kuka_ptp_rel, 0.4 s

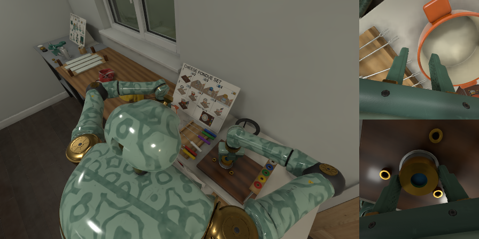R joints 100 43 -106 116 108 -88 80, 440 -173 61, 2 1 -100, 34 -94 -1, 59. L joints 104 46 -101 100 -118 98 -37, 512 236 114, -1 0 -100, 87 50 -1, 34. Torso joints 275. Base. Camera -14 -175 824, 57 34 -75, 47 -88 -4

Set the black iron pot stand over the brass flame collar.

R: PTP_REL {A1 0.76, A2 0.12, A3 0.11, A4 0.40, A5 0.88, A6 -0.46, A7 0.27}
R: GRIP(70.5)
